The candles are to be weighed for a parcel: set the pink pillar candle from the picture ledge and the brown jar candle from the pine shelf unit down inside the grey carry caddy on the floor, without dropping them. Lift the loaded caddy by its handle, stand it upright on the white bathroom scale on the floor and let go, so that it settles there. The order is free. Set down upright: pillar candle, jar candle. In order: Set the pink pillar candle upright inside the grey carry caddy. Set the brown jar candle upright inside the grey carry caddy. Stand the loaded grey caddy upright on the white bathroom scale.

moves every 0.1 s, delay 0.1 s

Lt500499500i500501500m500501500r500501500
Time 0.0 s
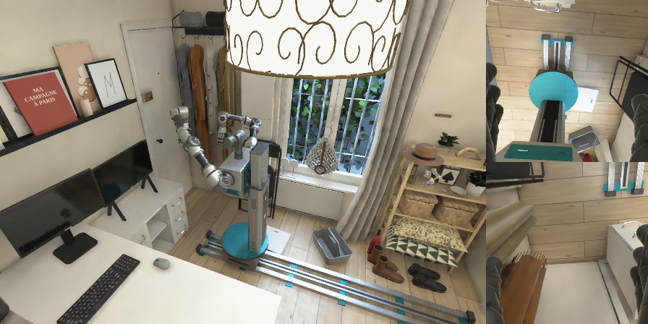C531 R453771799500600500462500407126t500425645i523574647m500574647r477574647e529739819 L382733734500600500538500593126t500576645i523426647m500426647r477426647e406714665

R497495492499502499500t500506500i500494500m500494500r500494500 L497500492502501503500t500494500i500506500m500506500r500506500
R492487480498504497500t500511500i500489500m500489500r500489500e482487499 L493501480504503509500t500488500i500512500m500512500r500512500
R486479466498506495500t500511500i500489500m500489500r500489500e469479497 L488501465507505514500t500489500i500511500m500511500r500511500
R481474457497508493500t500509499i500490499m500490499r500490499 L485500455509507517500t500490500i500511500m500511500r500511500
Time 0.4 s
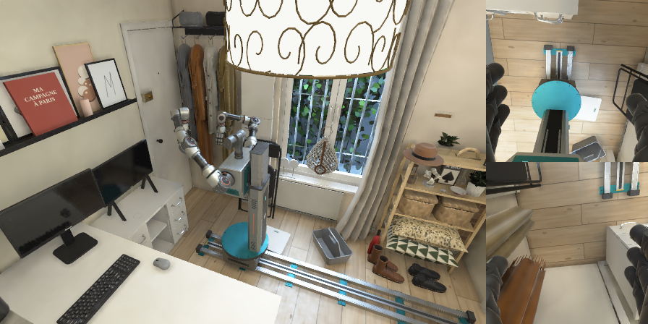C531 R450766791504600498457500410112t500434646i523564647m500564647r477564647e522733818 L379734727487599506542500591111t500566645i523437647m500437647r477437647e398708647

R479474452495509491500t500506499i500496499m500496499r500496499 L484497451509506518500t500493500i500511500m500511500r500511500
R477479449494509490500t500501500i500501500m500501500r500501500 L484495451509505516500t500494500i500510500m500510500r500510500
R476488448493508490500t500505502i500496501m500496501r500496501 L484493453508503514500t500494500i500504500m500504500r500504500
R474495448491508489500t500498500i500499500m500499500r500499500e456476480 L483491454506501512500t500493500i500503500m500503500r500503500
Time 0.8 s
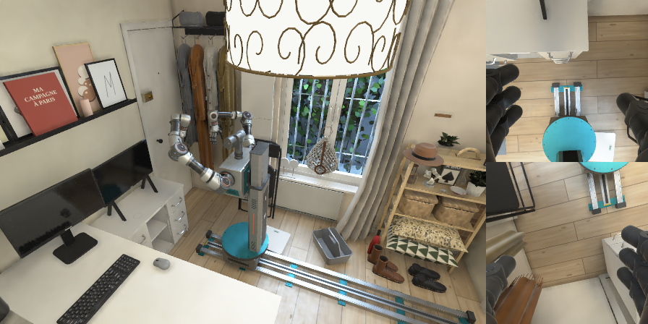C531 R440757768518598489445501416104t500438646i523560647m500560647r477560647e502718811 L371732705463590521549500587093t500558646i523448647m500448647r477448647e391705614

R473505449490509488500t500501500i500499500m500499500r500499500 L483488455505499509500t500501500
R474515450489511487500t500511500i500495500m500495500r500495500 L483486455504498508500t500490501i500508500m500508500r500508500
R475525454487513487500t500502499i500500499m500500499r500500499 L483485456503497507500t500498499i500501500m500501500r500501500e506503456
R477535460486515488500t500505500i500497500m500497500r500497500 L483483457503497506500t500494500i500502500m500502500r500502500e508503460
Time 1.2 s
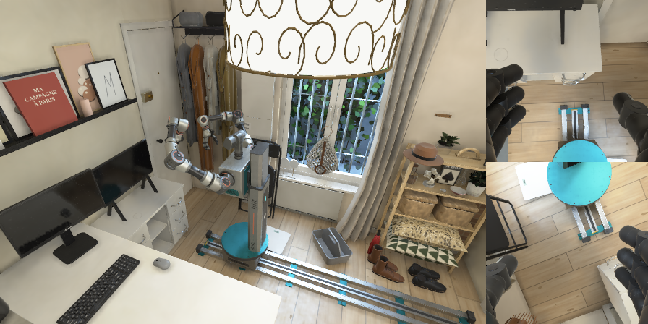C531 R429762745534589470433501426094t500444646i523556647m500556647r477556647e482715804 L363726685450583526547500589083t500553646i523452647m500452647r477452647e392706592

R480543467485519489500t500496499i500502500m500502500r500502500 L483482457502496505500t500486499i500506500m500506500r500506500e508504465
R483549473483523489500i500502500m500502500r500502500 L483481457501495504500t500500499i500498500m500498500r500498500e509504469
R488554480483526491500 L483480458501494503500
R492557486483529494500 L483479459501494503500
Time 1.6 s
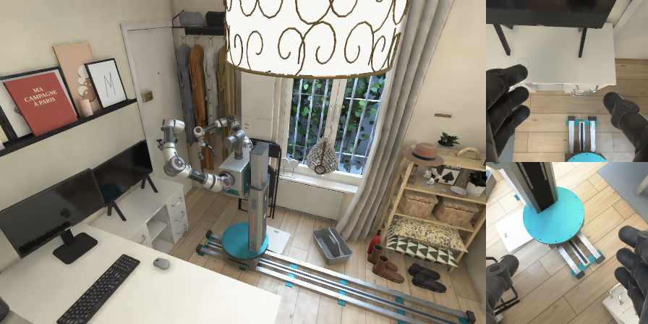C531 R422783731533572440412500452099t500441645i523558647m500558647r477558647e474728808 L355717665443578525540499592079t500549645i523452647m500452647r477452647e396709577

R495556491483532496500 L484479459500494503500
R498555496485533498500 L484479459500494502500
R501553500486534500500 L484478458500493502500
R504550503487534502500 L484478458500493502500
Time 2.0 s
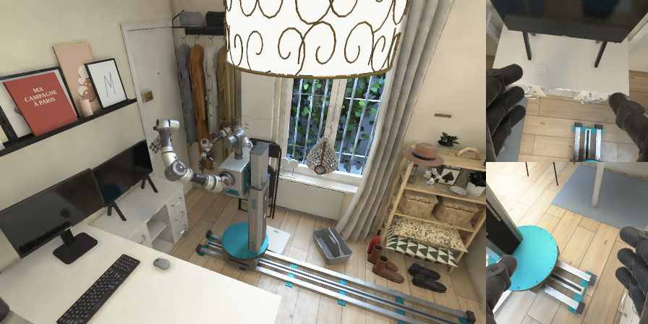C531 R419806727501554416400499499100t500440645i523558647m500558647r477558647e486750820 L348707646439576521532500595084t500552645i523450647m500450647r477450647e399711568

R505546505489532503500 L485479461500494502500e510499488
R506540505490530504500 L486481464500495501500e509498490
R506534505492527504500 L487484468500496501500e507499492
R505525505496520503500 L491489477500497501500
